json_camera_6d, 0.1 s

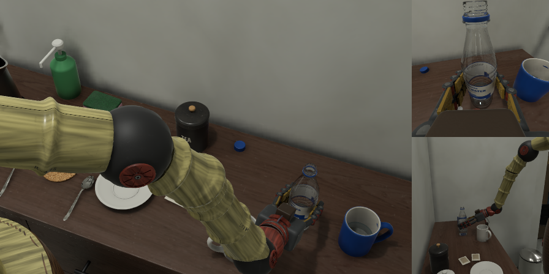R 226 147 1262, 48 -28 83, 84 41 -35, 60. Camera 1118, 1 -67 -74
{"arm": {"position": [0.226, 0.147, 1.262], "rotation": [0.240, -0.869, -0.433, 0.841, 0.409, -0.354], "gripper": 0.060}}

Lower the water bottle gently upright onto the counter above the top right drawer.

{"arm": {"position": [0.225, 0.149, 1.263], "rotation": [0.242, -0.870, -0.429, 0.841, 0.409, -0.355], "gripper": 0.053}}
